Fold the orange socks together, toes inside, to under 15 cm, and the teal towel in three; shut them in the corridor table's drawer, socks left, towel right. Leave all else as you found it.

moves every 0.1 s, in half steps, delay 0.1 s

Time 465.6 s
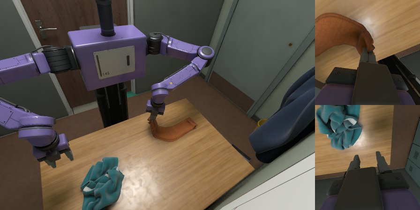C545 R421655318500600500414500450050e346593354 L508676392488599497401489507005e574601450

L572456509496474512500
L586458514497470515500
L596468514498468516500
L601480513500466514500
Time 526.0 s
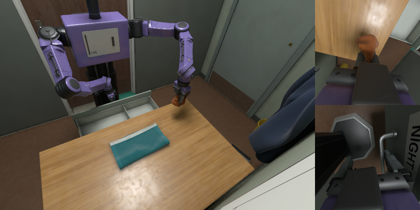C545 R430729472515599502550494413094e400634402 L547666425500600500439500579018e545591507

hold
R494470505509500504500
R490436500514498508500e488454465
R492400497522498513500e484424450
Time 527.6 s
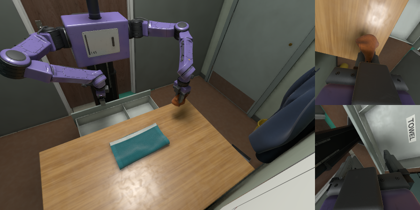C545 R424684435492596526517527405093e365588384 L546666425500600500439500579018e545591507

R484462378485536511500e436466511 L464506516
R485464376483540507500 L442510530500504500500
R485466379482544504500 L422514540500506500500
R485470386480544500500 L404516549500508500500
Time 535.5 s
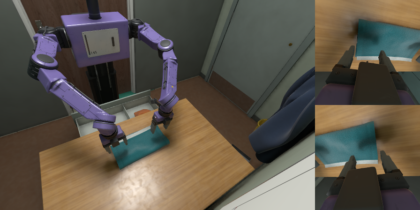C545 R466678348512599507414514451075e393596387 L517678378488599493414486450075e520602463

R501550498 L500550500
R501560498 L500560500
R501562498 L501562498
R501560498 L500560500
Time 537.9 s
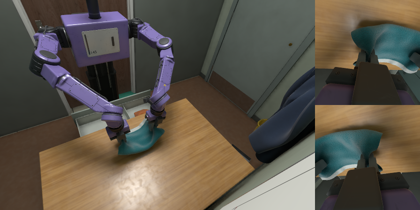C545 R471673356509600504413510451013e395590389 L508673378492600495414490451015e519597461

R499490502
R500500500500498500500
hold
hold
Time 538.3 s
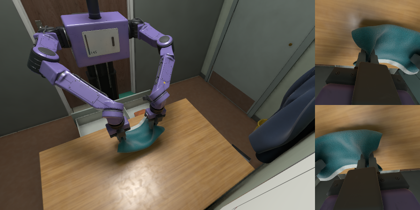C545 R470672356508600504414509450013e395589389 L508672378492600496414491450015e519596461

hold
hold
hold
R473500520502500501500e468490490 L475500521503498500500e516498512
R444502544503500502500e438472483 L447502543
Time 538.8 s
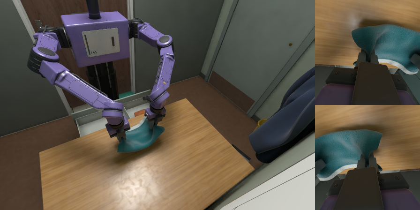C545 R470672356508600504414509450013e394589388 L507672378492600496414491450015e520596462

R418502564505500503500e416464480 L418502564504500501500
R404504576507498505500 L405502575506500502500
R399506580507498505500 L399504580508500503500
R396506581507500505500e411466498 L398506582509500504500e512478511
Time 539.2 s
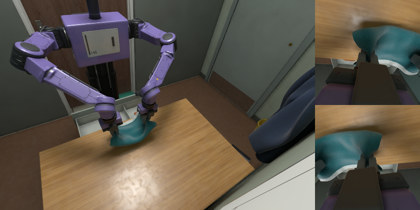C545 R456673368506600506414508450013e378581385 L493673389492600498414492450015e524592466

R398506582508500506500e411472501 L398508582509500504500e501484506
R398506582508500506500e413478505 L398508582508500503500e497486500
R398506582e417482510 L396506581508500503500e492484494
R396508581505500506500e416488514 L396506581508500503500e487486488
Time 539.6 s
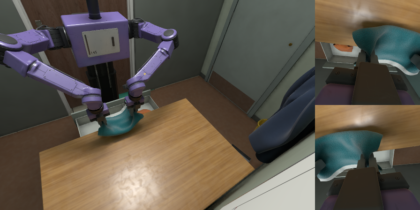C545 R437674382503599510413508451013e361576386 L474674404490599502414492450015e524589467

R397516579505498506500 L399516580508498503500e482490484
R401530577508498506500 L405530578508498503500e475502477
R414554569507500505500 L417554568506500502500e471518472
R428580557505500503500 L431578556506500502500e468538470
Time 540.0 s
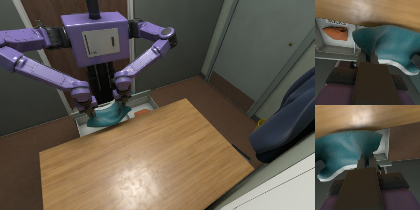C545 R418678397501599513413507450013e347578389 L456678419488599506414493449015e520589463

R451602538 L455602539e469558471
R472616522503500502500 L475616521
R487622511 L492622511e478580487
R494626505500500500500e554570479 L500626507
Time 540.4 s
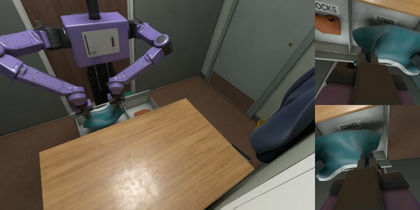C545 R410697403499599516413507451013e351587385 L447697425488599509414494449015e514601458

R498614499e545570485 L503616502
R501602496497500498500e537568492 L504604498496500499500e484548501
R503588490495500497500e532560496 L506588492494500498500e477552498
R505580486493500495500e530554499 L509580487495500497500e477552501
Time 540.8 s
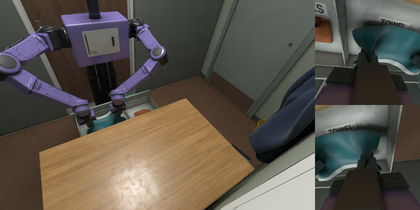C545 R409718404499599515413507451013e359600383 L448718426487599508414493449015e510613457

R509572484493500495500e529550501 L509574487495500497500e478552504
R508564486492500497540e525544503 L511566488493500495540e479544505
R503540490494500498540 L511542495e489526505
R496516492498500499524 L510516500
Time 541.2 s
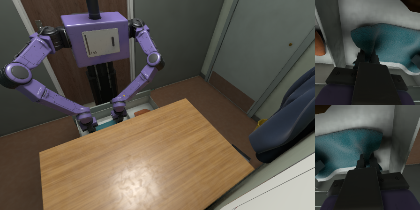C545 R411731401501599511413507451047e363608384 L449731424490599505414493449049e506622458

R491498491 L510498503
R489496495500500500500 L511494505
R490494493 L511494505
R492494494 L510496507
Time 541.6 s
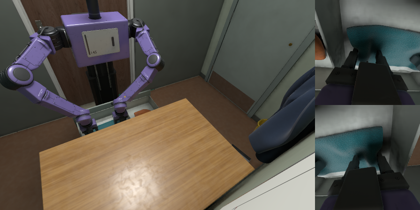C545 R409732400502599511413507451055e362607384 L451732424490599504414493449055e508621459

R493496495
L503498502
hold
hold
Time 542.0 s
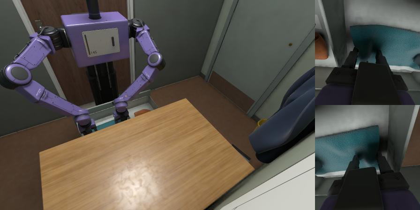C545 R408731399502599511413507451055e361607384 L452731425490599504414493449055e509620459

hold
R498470499 L502470501
R497438498 L503438502
R493406495e452436502 L508406503e538436505
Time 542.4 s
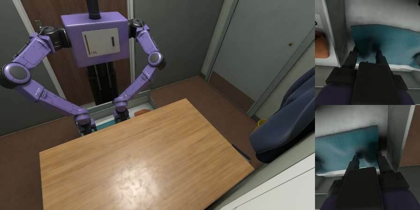C545 R408726398502599511413507450055e359603384 L453726425490599504414493449055e510616459

R491392496502500501500e440430509 L511392505502500501500e528462505
R488384489503500502500e435428515 L518384503503500502500e546426518
R487384484505500503500e439432520 L525384503505500503500
R490396480507500505500e445446522 L540388506505500503500
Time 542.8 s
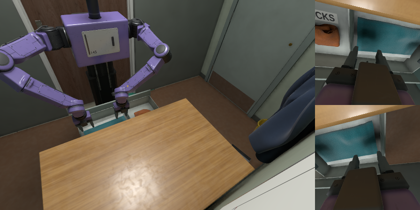C545 R406706396501599512413507451055e347590386 L456706426489599505414493449055e519603461

R490412480507500505500e456456520 L553398511506500502500
R496436482e472470515 L573410518506500499500
R500454486503500502500 L586422524
R505472489 L595434528502502497500
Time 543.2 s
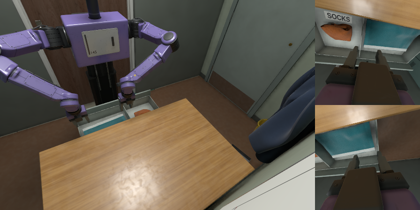C545 R405692393499599515413507451055e341584389 L467688428489599507414494449055e529591471

R505480489 L600440529501502496500e551454580
R504484491 L601442530502500494500e547464585
R504484491 L603442532502500494500e544468593
R506484492 L603440532502500494500e537472593
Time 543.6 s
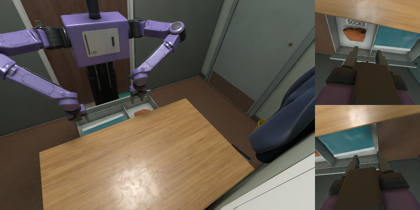C545 R406689391499599515413507451055e341582390 L486677434492599507414497449055e538583487

R506484492 L601442530500500493500e530476593
R505486493 L591448528e522484582
R503488492 L579458524501500496500e516490570
L548472515e509494543
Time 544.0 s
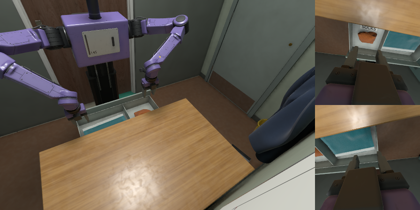C545 R406686390499599515413507451055e341581390 L503667439495600507414499450055e543580503

L523488506
L506498502
R500500500
hold
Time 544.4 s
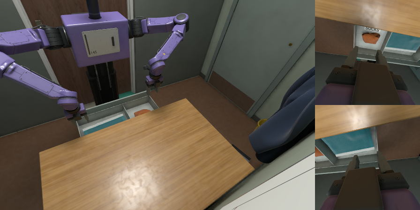C545 R407686389499599515413507451055e341581390 L505666440495600507414500450055e543580506

R503500507500500500465
R508504533501500498500
R520508566504500498500
R528514596504498498500e534500487
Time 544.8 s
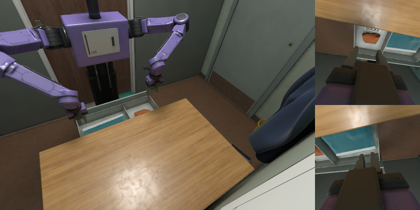C545 R408687395500599516413508451020e342581389 L505666440495600507414500450055e543580506

R534516615504498498500e549502483
R535516623505498496500e562508483
R535516626507500497500e577508481
R535516626507500497500e584512482
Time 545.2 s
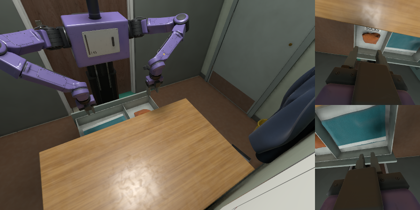C545 R414690416501598518414510450020e353581386 L506666440495600507414500450055e543580506

R535518626507500497500e595520484
R535518626505500496500e599532489
R535518626505500496500
R535516626505500496500
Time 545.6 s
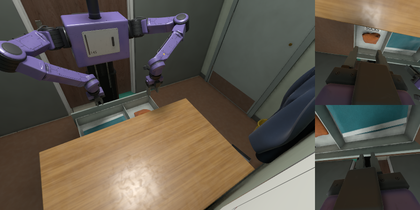C545 R421693440502598522414512451020e372586384 L506666440495600507414500450055e543580506

R537516624505498496500
R537522624505498496500e607568519
R535532616502500494500
R527562593494502491500
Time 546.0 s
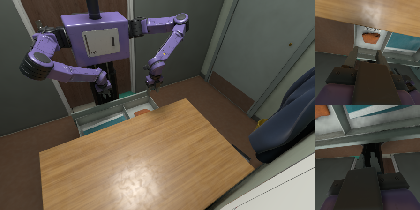C545 R427697462503597524415515450020e393597387 L506666440495600507414500450055e543580506

R518592564486504485500
R509614536478506482500
R503620512474506481500e505632541
R512612484472506485500e472624532
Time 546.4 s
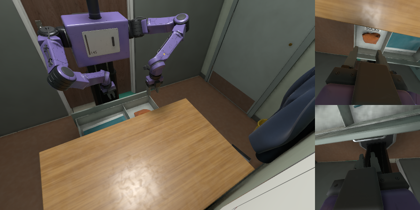C545 R430716471513598513415517451020e403618395 L506666440495600507414500450055e543580506

R521594456474504489500e453600521
R538558426477504494500e465542504
R550528406481502499500e487494491
R565510382482502502500
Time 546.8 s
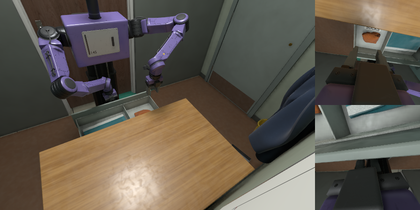C545 R435728463517599499415514450020e397629397 L505665440495600507414500450055e543580506

R569506375483502503500
R569504375483502503500
R568504377483502503500
R567502378483502503500
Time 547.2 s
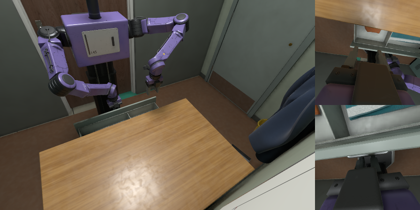C545 R446728443515598491414508449020e399622395 L505666440495600507414500450055e543580506

R567500378483504503500
R568498381483504503500
R564498386484504501500
R553498405487502501500
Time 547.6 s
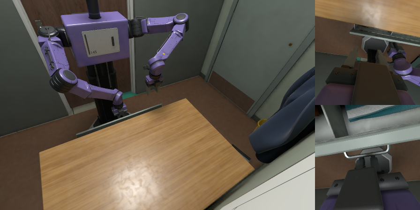C545 R457729424512598482414502449020e403617395 L505666440495600507414500450055e543580506

R541496426
R531496443
R527496448
R521496461
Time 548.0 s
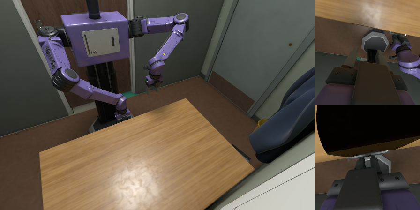C545 R462729415512597480414500449020e404616396 L505666440495600507414500450055e543580506

hold
hold
hold
hold
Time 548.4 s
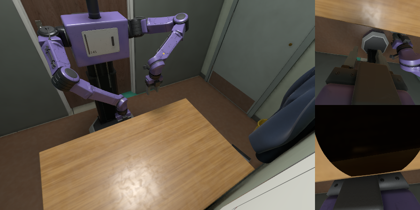C545 R463729414511597481414500449020e405616396 L505665440495600507414500450055e543580506

hold
hold
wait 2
R497484500497502498540
R480472525e493482490
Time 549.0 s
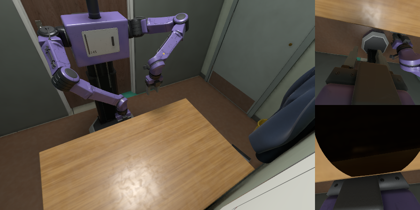C545 R462729414511597480414500450033e404616396 L505666440495600507414500450055e543580506

R461454555e489470485
R435448564500500500500e478468479
R420436536502500501500
R413428502505500503500
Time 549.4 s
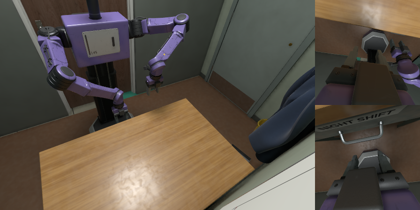C545 R453719424512597480414501450060e400609392 L506666440495600507414500449055e543580506

R411424473507500505500
R411422463508500506500e406422463 Le500500500
R410422461507500507500e394422469
R411422463505500506500
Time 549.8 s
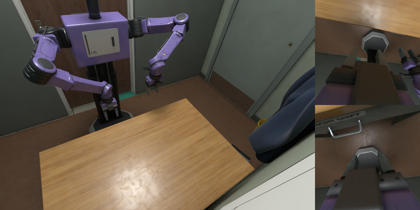C545 R436705418510598484414501450060e384595385 L506666440495600507414500450055e543580506

R418430466505500506500
R431442473
R457464481505502503500
R480482490
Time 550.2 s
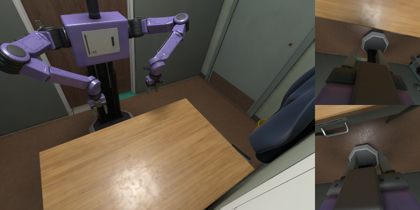C545 R424694413508599487414500450060e367584384 L505666440495600507414500450055e543580506

hold
R500498500499500502500
R500500500
hold
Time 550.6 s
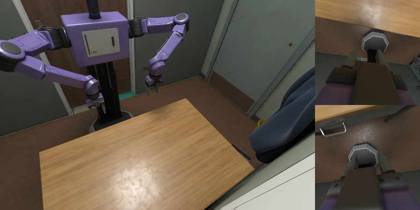C545 R423693413507599488413500450060e367584384 L506666440495600507414500449055e543580506

hold
hold
hold
hold
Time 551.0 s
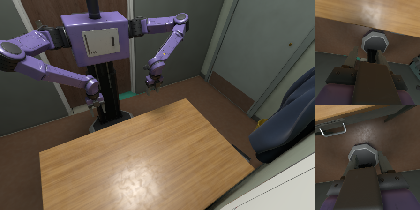C545 R423693413507599488413500450060e367584384 L506666440495600507414500450055e543580505

hold
hold
hold
hold
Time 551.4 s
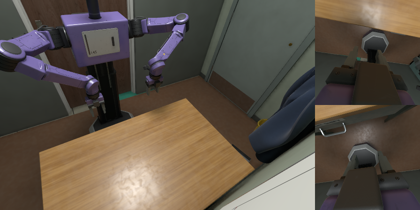C545 R423693413507599488413500450060e367584384 L506666440495600507414500450055e543580505

done
